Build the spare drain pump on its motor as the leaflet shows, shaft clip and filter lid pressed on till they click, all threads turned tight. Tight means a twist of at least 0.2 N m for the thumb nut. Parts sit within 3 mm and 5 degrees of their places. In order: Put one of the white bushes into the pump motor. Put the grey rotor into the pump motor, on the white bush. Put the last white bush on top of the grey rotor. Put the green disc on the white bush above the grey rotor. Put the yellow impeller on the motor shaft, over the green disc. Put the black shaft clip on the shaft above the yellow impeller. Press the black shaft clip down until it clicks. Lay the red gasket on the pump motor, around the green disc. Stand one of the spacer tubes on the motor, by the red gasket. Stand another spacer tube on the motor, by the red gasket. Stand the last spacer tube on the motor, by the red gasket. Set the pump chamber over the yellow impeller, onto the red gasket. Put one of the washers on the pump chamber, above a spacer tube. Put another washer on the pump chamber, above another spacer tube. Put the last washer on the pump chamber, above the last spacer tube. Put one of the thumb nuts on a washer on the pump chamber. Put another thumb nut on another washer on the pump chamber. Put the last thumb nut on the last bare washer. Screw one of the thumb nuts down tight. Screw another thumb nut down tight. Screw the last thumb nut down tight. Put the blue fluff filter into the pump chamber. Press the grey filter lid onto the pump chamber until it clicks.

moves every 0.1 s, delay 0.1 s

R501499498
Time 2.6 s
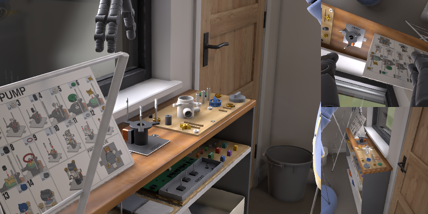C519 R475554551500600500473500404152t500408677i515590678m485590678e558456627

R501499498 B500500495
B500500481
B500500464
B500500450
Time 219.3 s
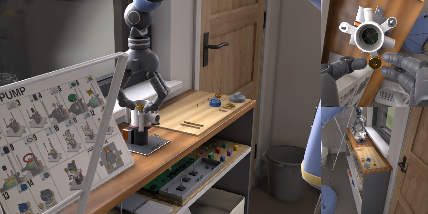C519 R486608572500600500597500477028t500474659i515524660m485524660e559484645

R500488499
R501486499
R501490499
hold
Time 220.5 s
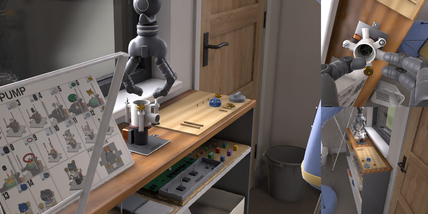C519 R493601583500600500599500485031t500472659i515526660m485526660e568478653

R528509547500471500500e531492531
R531510552500474500500
R532510554500476500500
R532511555501477499500e535499534
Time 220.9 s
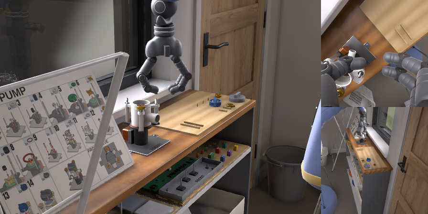C519 R505606605499600499597501526032t500472659i515526660m485526660e581475667

R531511554501477499500e535498530
R531510554501477499500e537499530
R532510554500477500500e539501530
R533511554500476500500
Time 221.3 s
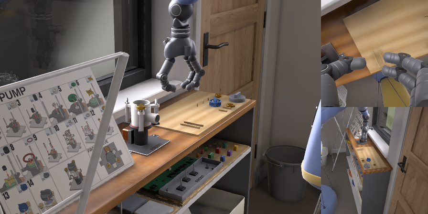C519 R518611630500600500582500557032t500472659i515526660m485526660e598474682

R532511555501476500500
R532511555501476499500e538505524
R532511555501476499500e538504521
R532510555501476500500e539505521
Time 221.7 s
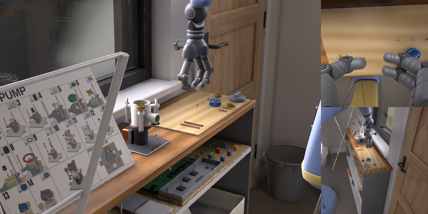C519 R531616654500600499556501583032t500472659i515526660m485526660e616476694

R532510555501477500500e539507520
R531510553501477499500e537511520
R528509548501473500500e537525528
R524508541501471500500e537538535
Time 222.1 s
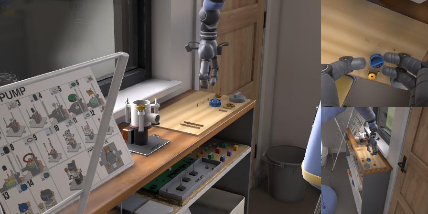C519 R544621678500600499524501597032t500472659i515526660m485526660e633479704

R520508533501477499500e531543533
R516508526501485499500e525542528
R514509524501493500500e523542525
R514512523e522543523
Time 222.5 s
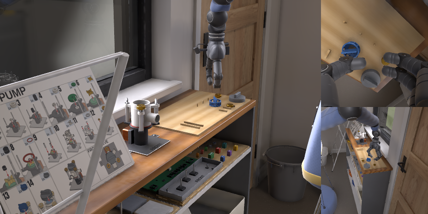C519 R552625692500600499494501600032t500472659i515526660m485526660e648495717

R511516518501500499500e513533516
R506516510
R502509503
hold
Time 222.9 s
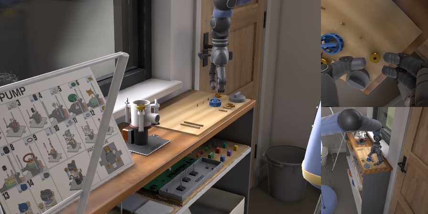C519 R556632700500600499494501600032t500472659i515526660m485526660e654508724

hold
hold
hold
R500502498
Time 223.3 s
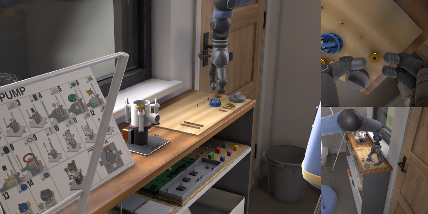C519 R556632700500600500494500600032t500472659i515526660m485526660e654508724

R501505496
R501509496
R501510498
R500509499
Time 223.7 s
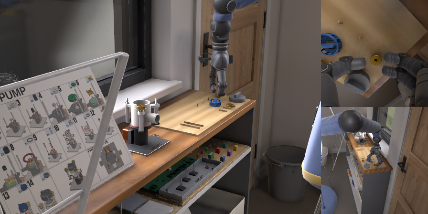C519 R557636699501600500494500600032t500472659i515526660m485526660e653509725

R500507499
R500505498
R500503498
hold
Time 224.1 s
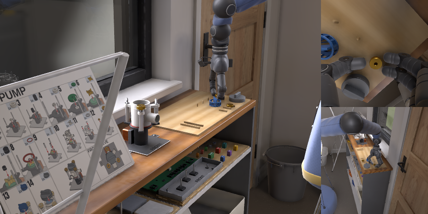C519 R556639699500600500494500600032t500472659i515526660m485526660e652511726

hold
R500499499t500506500i500495500m500495500
R500498499
Ri500495500m500495500
R501498498t500503500i500495500m500495500
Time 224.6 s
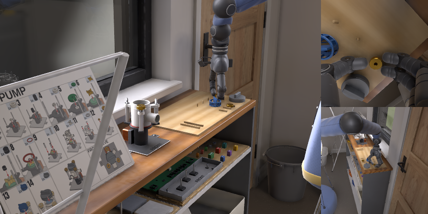C519 R556639699500600500494500600024t500476659i515523660m485523660e652512726

Ri500495500m500495500
Rt500502500i500495500m500495500
Rt500498500i500501500m500495500
R500498499t500500499i500500499m500500499
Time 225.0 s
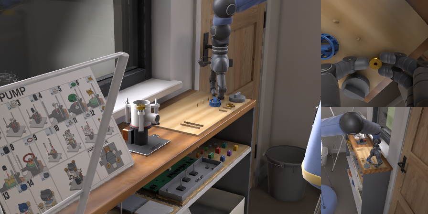C519 R556639699500600500494500600017t500479659i515518660m485518660e652512726

Rt500502498i500498499m500500499
Rm500500499
R500497498t500502500
R500495498
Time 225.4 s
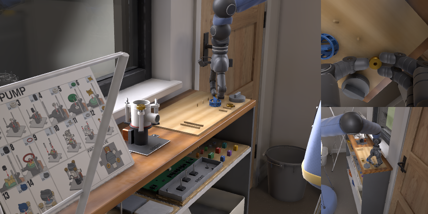C519 R556639699500600500494500600016t500479658i515518660m485517659e652512726

R500493499m500498500
R500491499t500502499i500498499
R500489499i500497499
R500488499t500503499m500498499e503494498
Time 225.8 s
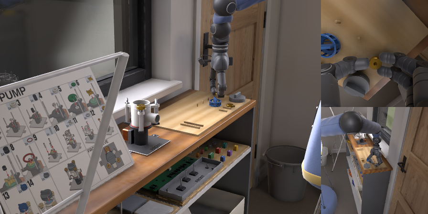C519 R556637699500600500494500600016t500479659i515518660m485516660e653511725

R500489499
R500490498
Rm500498499
hold
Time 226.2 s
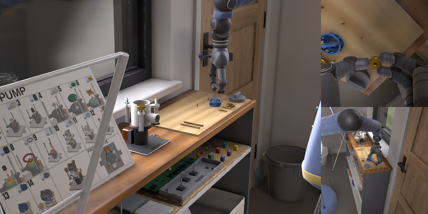C519 R556633699500600500494500600015t500480658i515517660m485516660e654508724

hold
R498490494
R494482487
R487479475
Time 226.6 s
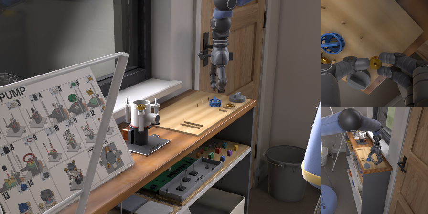C519 R556631698500600500494500600015t500480658i515517660m485516660e654507724

R481481464e475486491
R474482453500499500500e465484488
R470483446i500497499e459484486
R470484443500499500500e456486484
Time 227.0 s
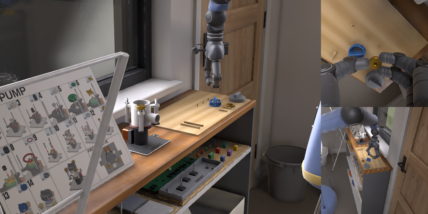C519 R548623684500600500493500600015t500480658i515517660m485516660e643500720

R469484443t500503499m500497499e455486482
R469484442499499500500i500497499e455487479
R469484442499499500500i500496499e456488477
R469484443e457490476
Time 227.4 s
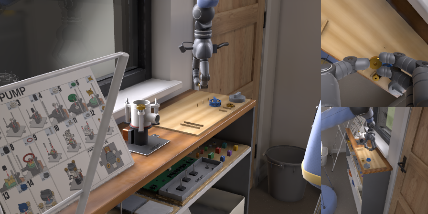C519 R535617660500600501492499600014t500480659i515517660m485516660e623493710

R469483443e457490474
R469484442499499501500e457490471
R469484442
R469484442
